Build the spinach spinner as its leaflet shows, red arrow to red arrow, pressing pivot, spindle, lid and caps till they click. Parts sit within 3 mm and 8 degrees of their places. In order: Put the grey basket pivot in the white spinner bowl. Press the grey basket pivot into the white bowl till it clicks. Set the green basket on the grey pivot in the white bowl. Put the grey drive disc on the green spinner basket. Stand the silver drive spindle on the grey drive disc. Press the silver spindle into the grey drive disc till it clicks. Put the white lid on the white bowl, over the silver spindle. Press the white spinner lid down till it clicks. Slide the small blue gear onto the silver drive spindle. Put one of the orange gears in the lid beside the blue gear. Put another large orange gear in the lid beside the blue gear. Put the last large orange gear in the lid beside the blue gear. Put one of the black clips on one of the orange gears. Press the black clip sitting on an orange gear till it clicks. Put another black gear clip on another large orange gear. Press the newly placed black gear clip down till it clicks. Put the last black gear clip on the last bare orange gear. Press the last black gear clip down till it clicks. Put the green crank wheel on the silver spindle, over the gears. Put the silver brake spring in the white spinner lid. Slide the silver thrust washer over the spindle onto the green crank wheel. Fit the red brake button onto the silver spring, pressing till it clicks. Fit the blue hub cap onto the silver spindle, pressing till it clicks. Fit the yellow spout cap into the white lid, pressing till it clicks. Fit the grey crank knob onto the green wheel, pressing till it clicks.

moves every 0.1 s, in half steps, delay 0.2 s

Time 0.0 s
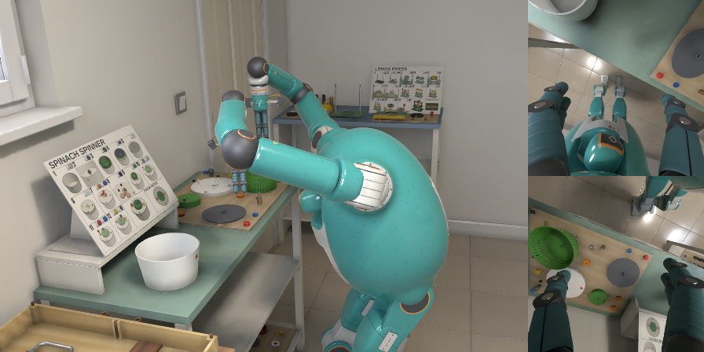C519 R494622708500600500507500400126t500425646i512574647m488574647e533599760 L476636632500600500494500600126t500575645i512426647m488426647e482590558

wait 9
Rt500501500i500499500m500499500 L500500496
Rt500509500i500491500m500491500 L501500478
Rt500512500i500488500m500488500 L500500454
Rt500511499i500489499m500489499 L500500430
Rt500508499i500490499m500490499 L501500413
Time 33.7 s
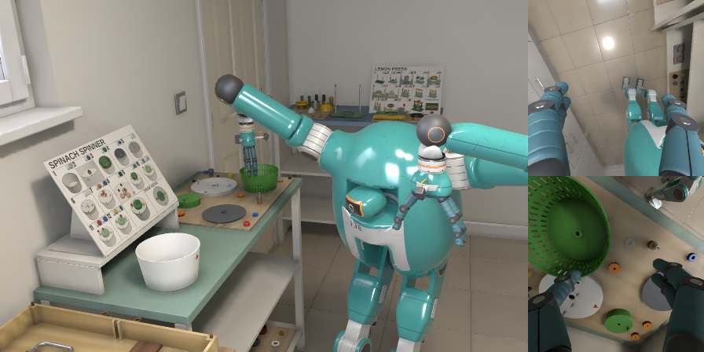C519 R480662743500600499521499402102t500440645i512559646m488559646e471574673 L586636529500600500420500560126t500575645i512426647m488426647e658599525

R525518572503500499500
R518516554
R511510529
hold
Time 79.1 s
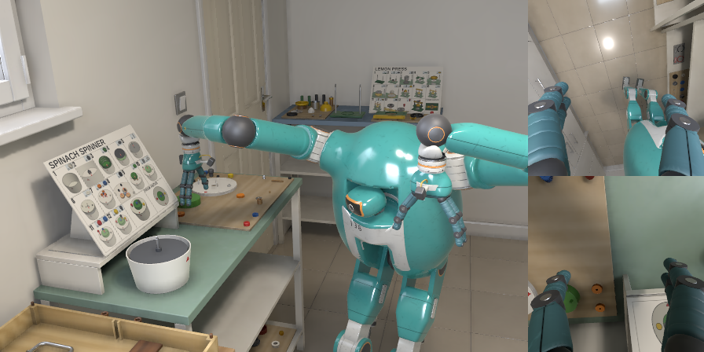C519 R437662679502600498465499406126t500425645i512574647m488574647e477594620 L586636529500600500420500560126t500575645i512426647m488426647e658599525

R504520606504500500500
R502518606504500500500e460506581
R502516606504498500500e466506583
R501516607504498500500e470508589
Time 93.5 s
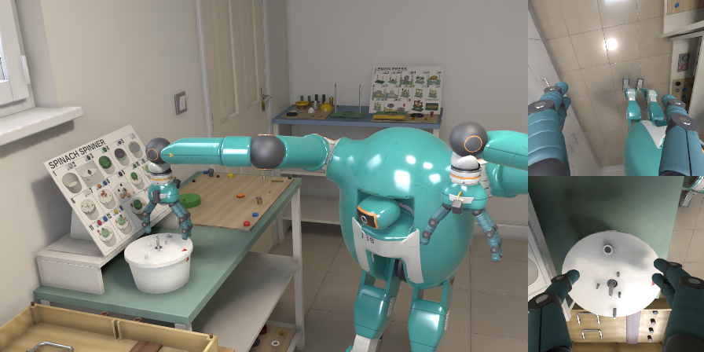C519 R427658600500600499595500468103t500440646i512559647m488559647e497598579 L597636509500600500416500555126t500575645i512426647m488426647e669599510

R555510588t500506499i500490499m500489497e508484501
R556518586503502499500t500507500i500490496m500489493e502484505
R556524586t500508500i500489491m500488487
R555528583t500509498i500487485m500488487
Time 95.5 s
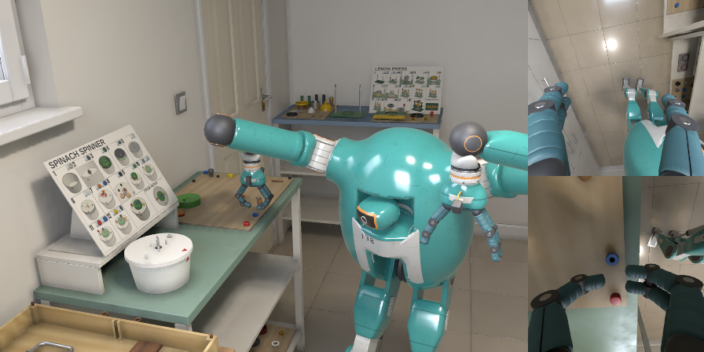C519 R483682687500600499594500465025t500478629i512519630m488519630e466594622 L597636509500600500416500555126t500575645i512426647m488426647e669599510

hold
hold
R494516504
R488532508
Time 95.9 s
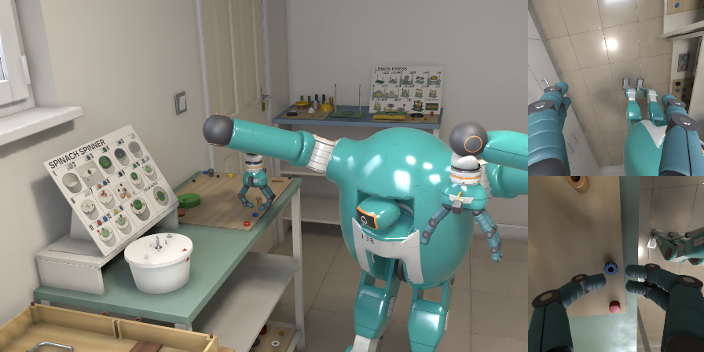C519 R485684690500600499593500464025t500478629i512520631m488520631e464595626 L597636509500600500416500555126t500575645i512426647m488426647e669599510

R491536505
R496532500
R500520500
hold
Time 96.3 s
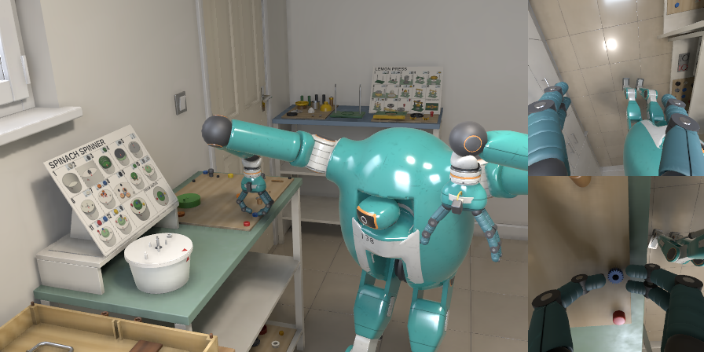C519 R483690691500600499593499464025t500478629i512520631m488520631e463596629 L597636509500600500416500555126t500575645i512426647m488426647e669599510

Rt500504500i500496500m500496500
Rt500505500i500495500
Rm500495500
Rt500504500i500495500m500496500
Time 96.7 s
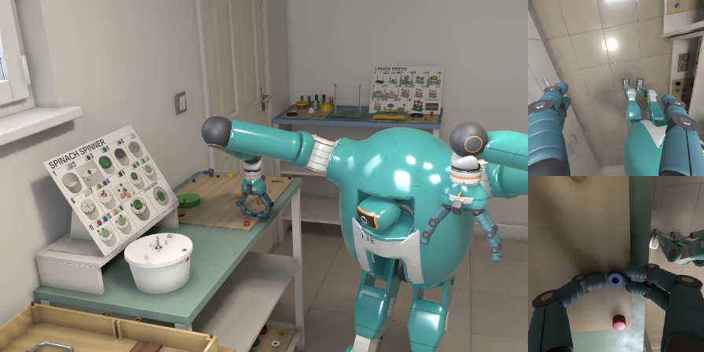C519 R483691691500600499593500464024t500479629i512519630m488519630e463597630 L598636509500600500416500555126t500575645i512426647m488426647e669599510

Ri500495500m500496500
Ri500495500m500496500
Rt500499500i500495500m500496500
Ri500499500m500500501
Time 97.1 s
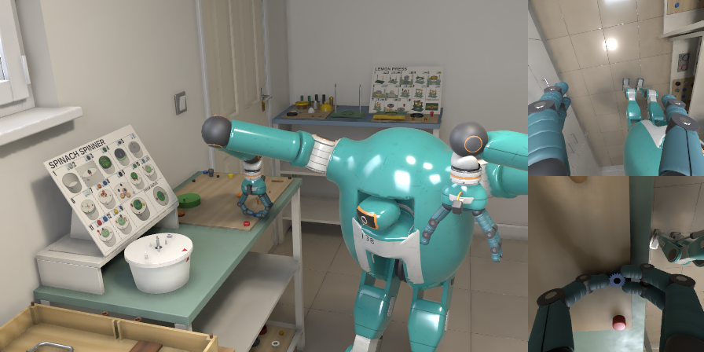C519 R483692691500600500593500464014t500483629i512513630m488514630e463597630 L597636509500600500416500555126t500575645i512426647m488426647e669599510

Rt500502499i500499499m500500499
Rt500504498i500498499m500499499
Rt500505498i500497499m500498499
Rm500497499
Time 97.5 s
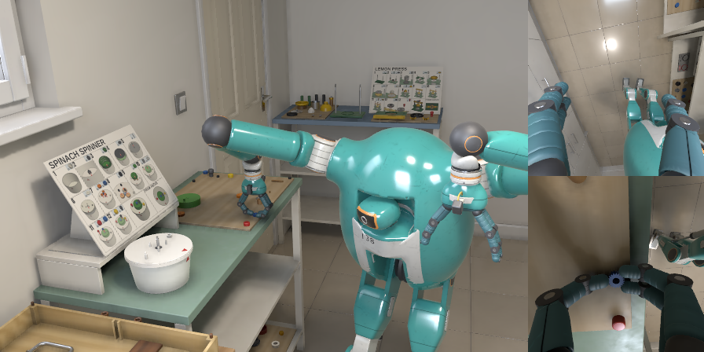C519 R484692691500600500593500464013t500483629i512512630m488513630e463597630 L598636509500600500416500555126t500575645i512426647m488426647e669599510

Rt500504499i500496499m500496499
hold
hold
R494486493502502501500m500496499
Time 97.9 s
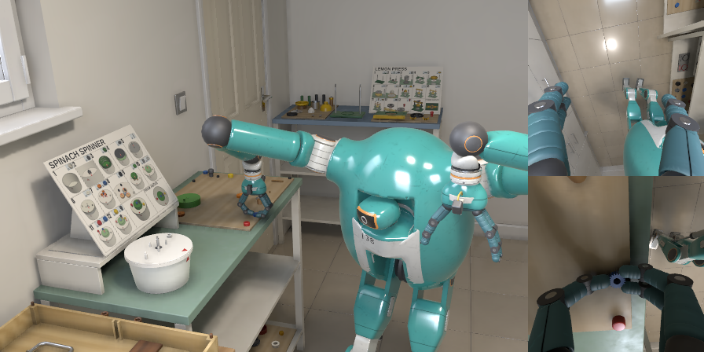C519 R484692691500600500593499464011t500485628i512512630m488513630e463597630 L598636509500600500416500555126t500575645i512426647m488426647e669599510

R488470484502504501500
R477458464500512500500
R463454445499518502500
R453454429499522502500
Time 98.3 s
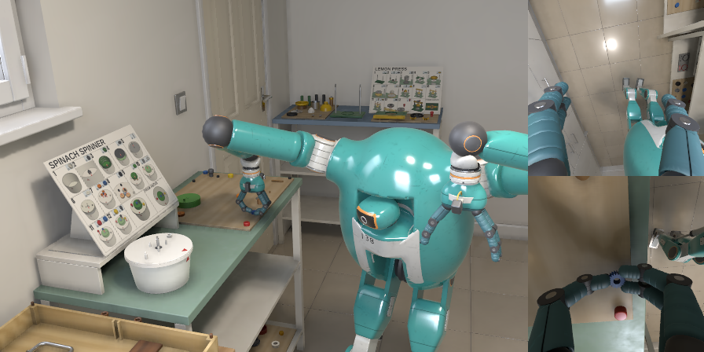C519 R482687688500600500592500461011t500485629i512511630m488513630e464596626 L597636509500600500416500555126t500575645i512426647m488426647e669599510

R447458418499524502500
R444462414499526502500
R443464412499526502500
R443464412500524500500t500505499i500496498m500495498
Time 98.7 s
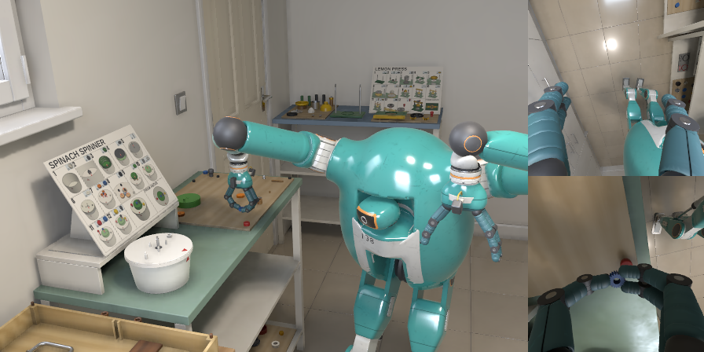C519 R473679675500600500586500448011t500485629i512511630m488513630e473592606 L597636509500600500416501555126t500575645i512426647m488426647e669599510

R443466412499524502500e562498438
R443468412497526501500
R443470412497526501500
R443472412499526502500
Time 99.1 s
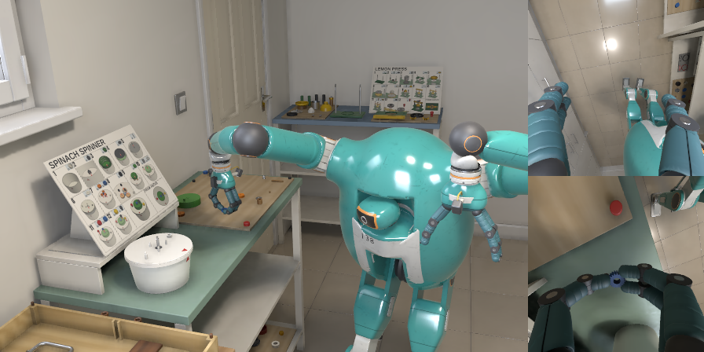C519 R460670653500600501573500431010t500485629i512511630m488513631e487592588 L597636509500600500416500555126t500575645i512426647m488426647e669599510

R443470412497526501500
R443470412497526501500
R443470412497526501500
R443472412497526501500
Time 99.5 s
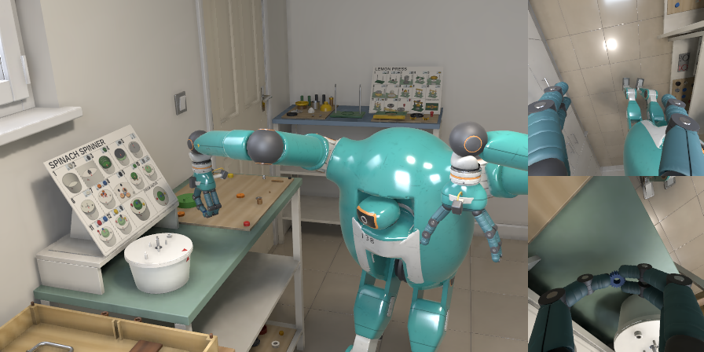C519 R447663633501600500558500419010t500485629i512511630m488513631e497595580 L597636509500600500416500555126t500575645i512426647m488426647e669599510

R443474412499524502500e504506495
R442476409499524502500e501504498
R442476409497526503500
R445480412497526501500
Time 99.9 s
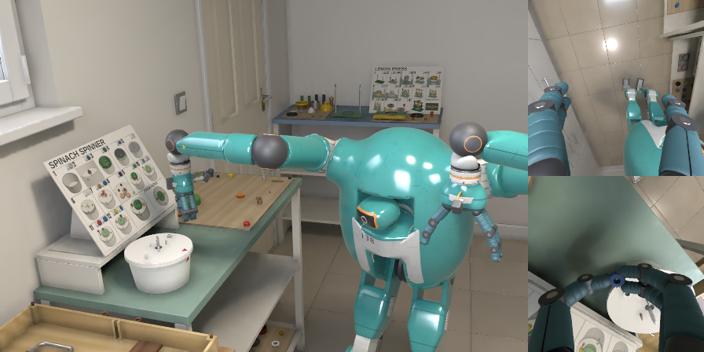C519 R435657613501600501542501409010t500485629i512511630m488513631e499598577 L597636509500600500416500555126t500575645i512426647m488426647e669599510

R448486418497522501500
R457496433497518501500
R468502449497514501500
R481504474497508501500
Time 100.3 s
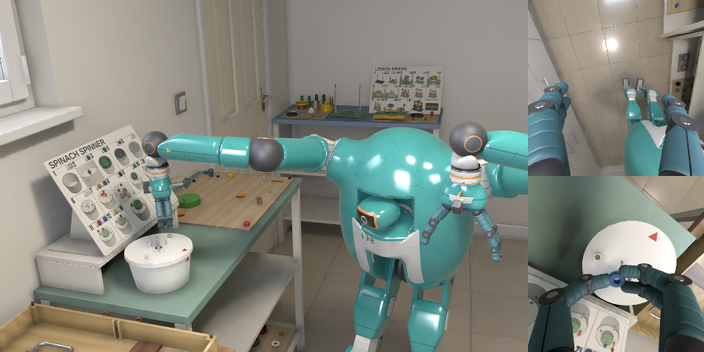C519 R424653595501600501526501403010t500485629i512511630m488513631e496600579 L597636509500600500416500555126t500575645i512426647m488426647e669599510

R494502493
R500500500
R500500500499500502500
R500500500
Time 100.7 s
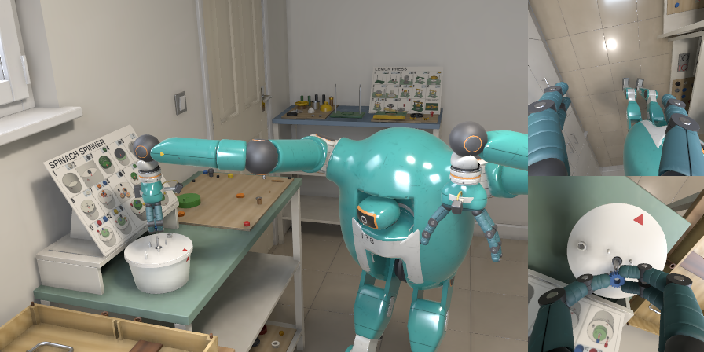C519 R420654590501600500521500402010t500485629i512511630m488513631e493602580 L597636509500600500416500555126t500575645i512426647m488426647e669599510

Rt500504498m500494497
R500502500
R500510500
R499518502
R499518502
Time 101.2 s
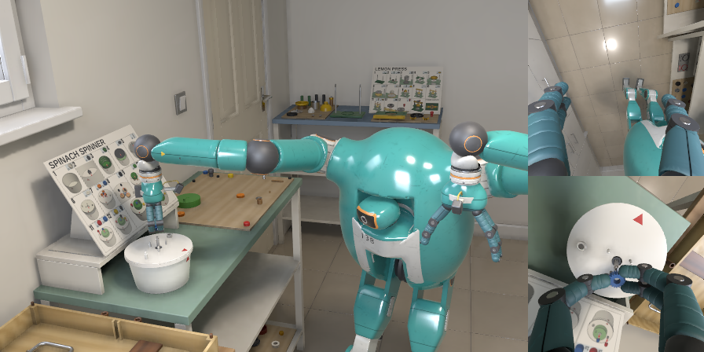C519 R420654590500600500521500402010t500485629i512511630m488513631e494602580 L597636509500600500416500555126t500575645i512426647m488426647e669599510

R500514500
R500512500
R500512500500502500500
R500512500
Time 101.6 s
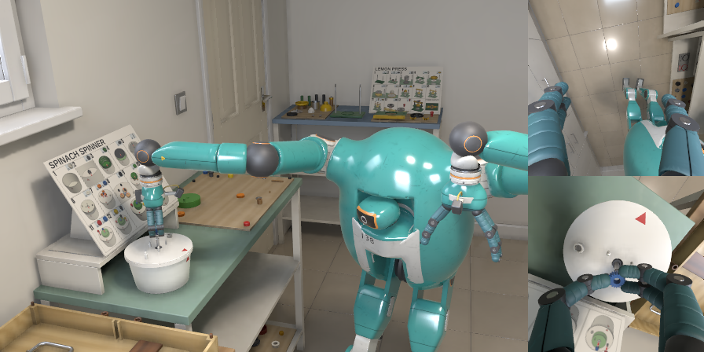C519 R420658590500600500521500402010t500485629i512511630m488513631e494604579 L597636509500600500416500555126t500575645i512426647m488426647e669599510

R500514500
R500518500
R500520500
R500522500
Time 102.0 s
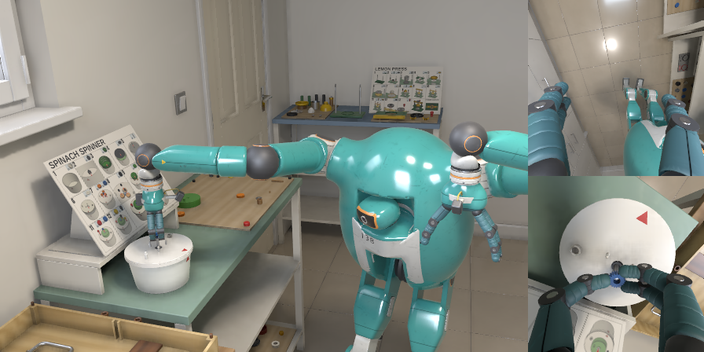C519 R420660590500600500520500402010t500485629i512511630m488513631e493605579 L597636509500600500416500555126t500575645i512426647m488426647e669599510

R500522500
R500522500
R500520500
R500512500
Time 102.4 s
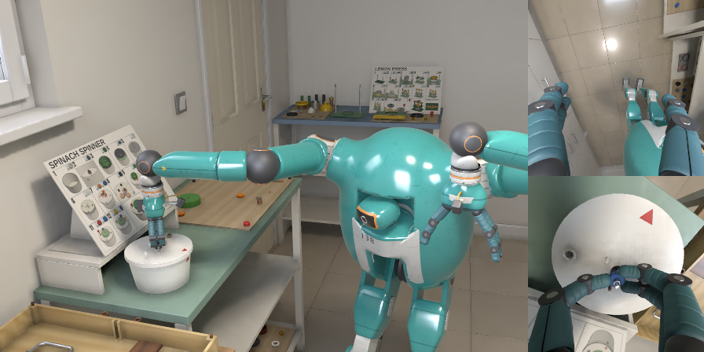C519 R420665590500600500520500402010t500485629i512511630m488513631e493608578 L597636509500600500416500555126t500575645i512426647m488426647e669599510

hold
hold
Rt500502499i500498499m500497498
Rt500501500i500499500m500499500
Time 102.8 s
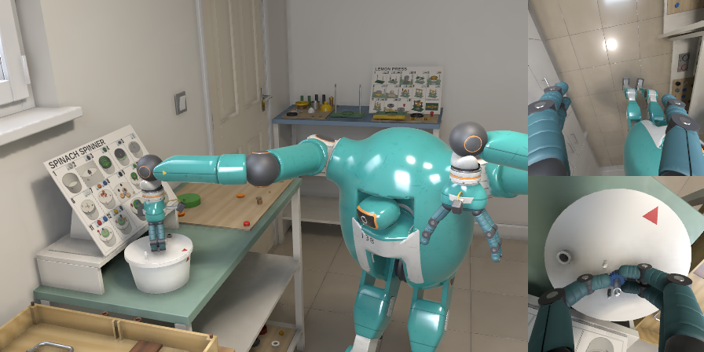C519 R420668590500600500520500402010t500485629i512511630m488513631e493609578 L597636509500600500416500555126t500575645i512426647m488426647e669599510

Rt500499500i500502500m500502500
Rt500497500i500503500m500503500
Ri500504500m500503500
Rt500498500
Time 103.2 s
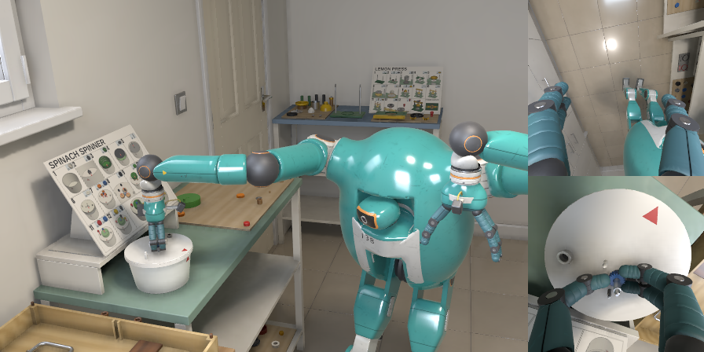C519 R420668590500600500520500402012t500484630i512512631m488514631e493609578 L597636509500600500416500555126t500575645i512426647m488426647e669599510

hold
Rm500501500
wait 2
R500476500
R502450505t500497500i500505500m500504500
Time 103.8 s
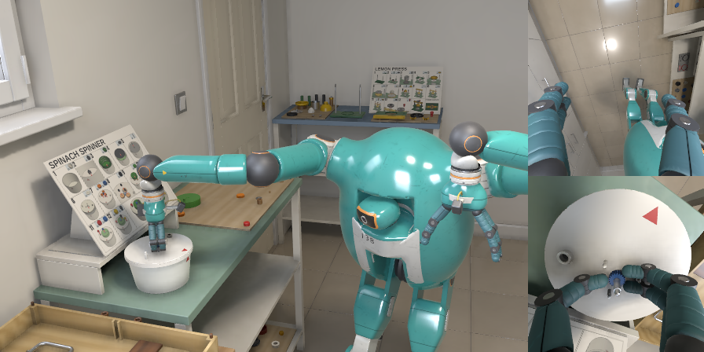C519 R420668590500600500520500402018t500481630i512515630m488517631e493609578 L597636509500600500416500555126t500575645i512426647m488426647e669599510

R512438533t500492501i500510500m500509500
R523444567e508454508
R528460591t500495500i500506500
R532476601503498499500
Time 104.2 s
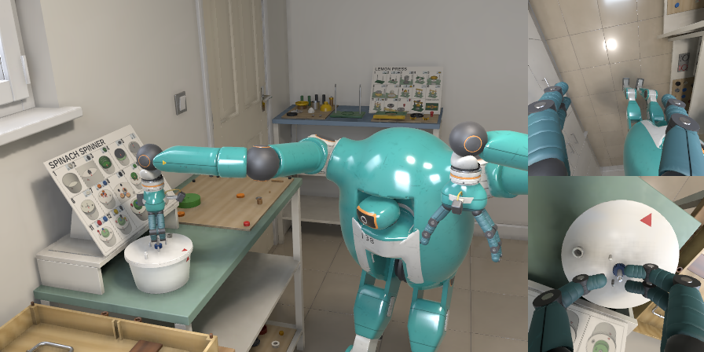C519 R421659593500600500520500402025t500478630i512520631m488520631e494604579 L597636509500600500416500555126t500575645i512426647m488426647e669599510

R535490605t500499499
R535496605
R535506605
R536512607
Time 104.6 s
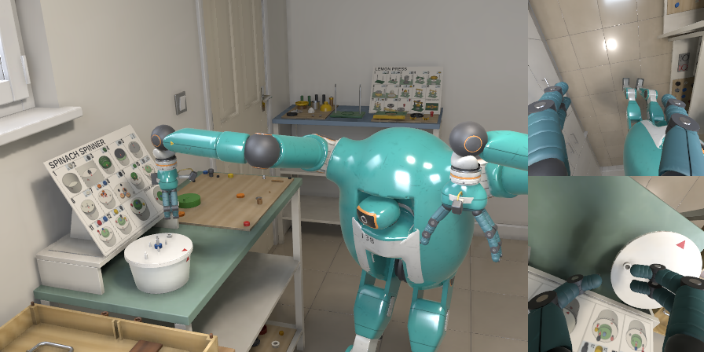C519 R428653614499600500521500402036t500473630i512526631m488526631e494597581 L597636509500600500416500555126t500575645i512426647m488426647e669599510

R535518605e469488530
R534522602e464488537
R534526602501500498500e461492540
R534530602503500497500e457498544
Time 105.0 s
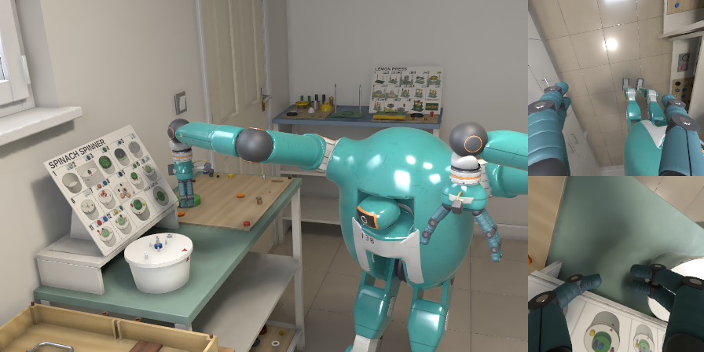C519 R435655637499600499521499402036t500473629i512526631m488526631e489595586 L597636509500600500416500555126t500575645i512426647m488426647e669599510

R534532602e454502550
R535532600
R535530600
R534528602
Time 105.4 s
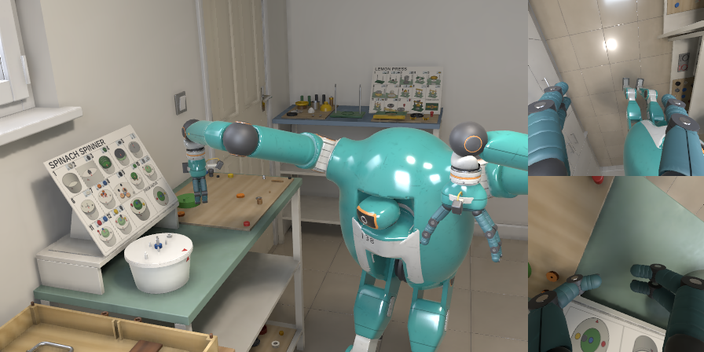C519 R443661660500600500521500402036t500473629i512526631m488526631e479594596 L597636509500600500416500555126t500575645i512426647m488426647e669599510

R534528602
R534528602501498498500
R534526602
R534526602
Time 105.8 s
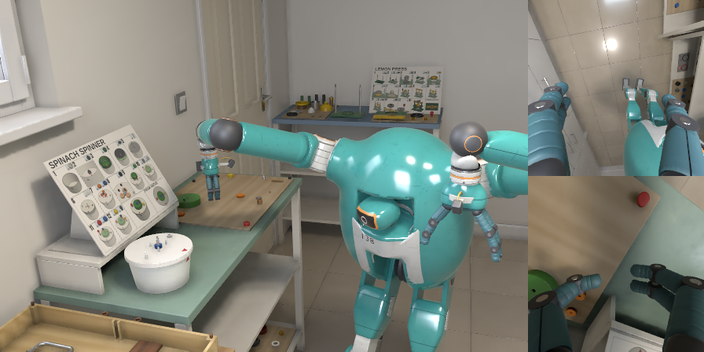C519 R450668682500600499521499402036t500473629i512526631m488526631e469594613 L597636509500600500416500555126t500575645i512426647m488426647e669599510

R534524602
R534524602
R534524602
R535526600
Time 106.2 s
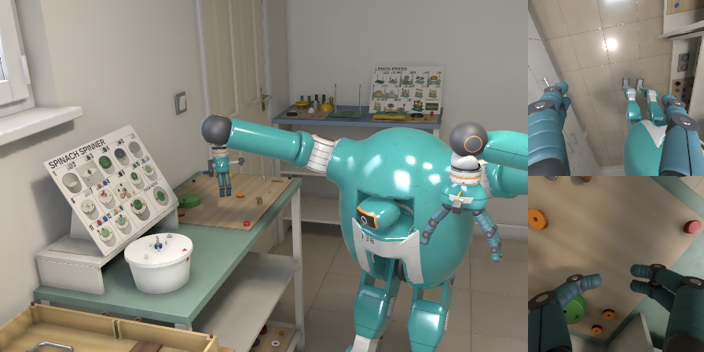C519 R457674705500600499522499402036t500473629i512526631m488526631e462596634 L597636509500600500416500555126t500575645i512426647m488426647e669599510

R534526598
R532526592
R524526574
R517524551
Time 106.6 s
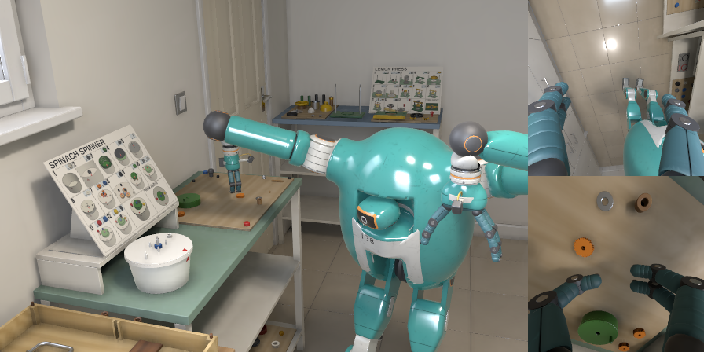C519 R463679724500600499522499402036t500473629i512526631m488526631e462599657 L597636509500600500416500555126t500575645i512426647m488426647e669599510

R509512528
hold
hold
hold
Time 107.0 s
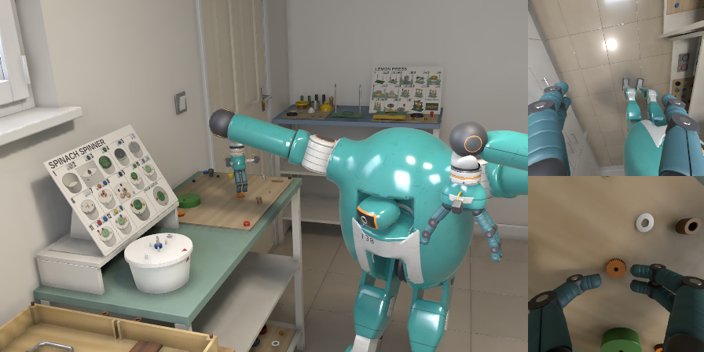C519 R468684739500600499522499402036t500473629i512526631m488526631e465600670 L597636509500600500416500555126t500575645i512426647m488426647e669599510

R500518496
R501536494
R502538496
R501532498500498500500
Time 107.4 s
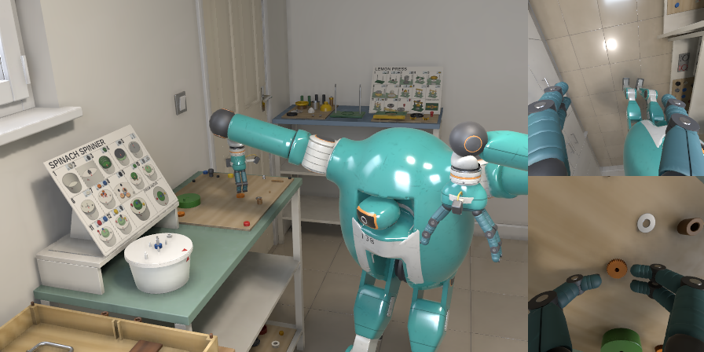C519 R468685739500600500522500402036t500473629i512526631m488526631e465600670 L597636509500600500416500555126t500575645i512426647m488426647e669599510

R500518500
R500506500
Rt500506500i500496501m500496501
hold
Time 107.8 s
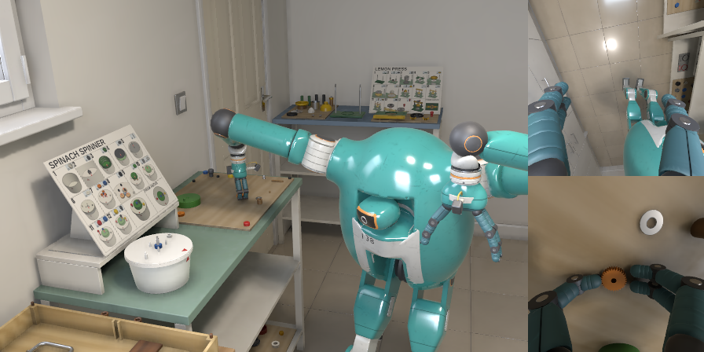C519 R468691738500600500523500403035t500473629i512525630m488525630e465601672 L598636509500600500416500555126t500575645i512426647m488426647e669599510

Ri500496501m500496501
Ri500495500m500495500
Rt500502500i500495500m500495500
Ri500495500
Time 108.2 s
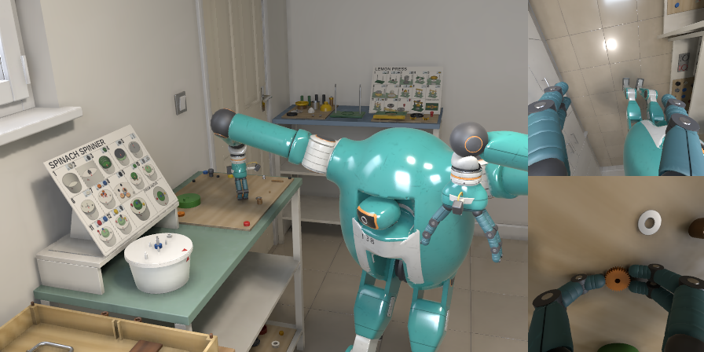C519 R468691738500600499523499403028t500478629i512523630m488523630e465601672 L598636509500600500416500555126t500575645i512426647m488426647e669599510

Rt500497500i500496500m500500501
Rt500499500i500499500
Rt500502499m500498500
Rt500505498i500497499m500496499
hold
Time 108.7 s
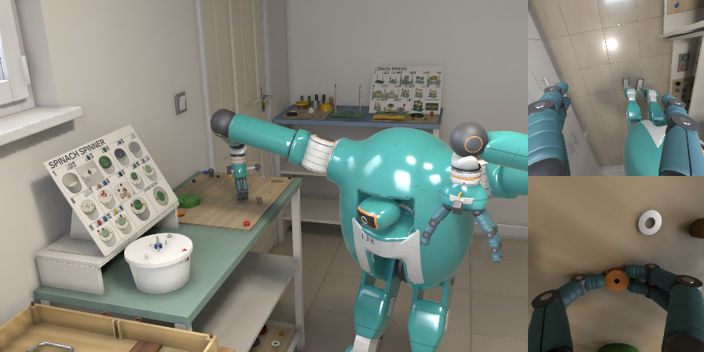C519 R468691738500600499523499403025t500479629i512519630m488522630e465601672 L598636509500600500416500555126t500575645i512426647m488426647e669599510

Ri500496499m500495499
Rt500503499
hold
Ri500496499
R498496499
R496484494
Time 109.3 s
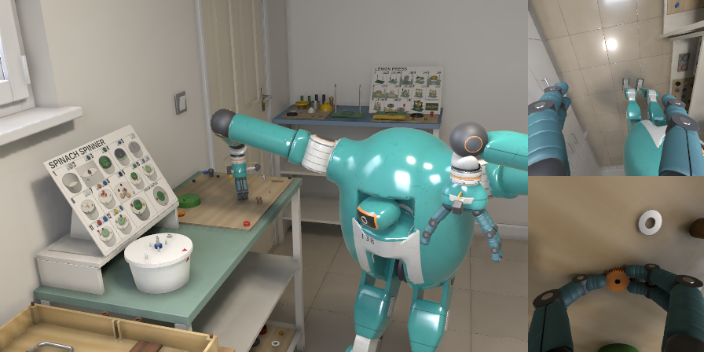C519 R468692738500600499523499403024t500480629i512519630m488521630e465601672 L598636509500600500416500555126t500575645i512426647m488426647e669599510

R492470474501498498500t500504498i500496499m500496499
R485462445501494498500
R476462424500492500500
R471466411500490500500
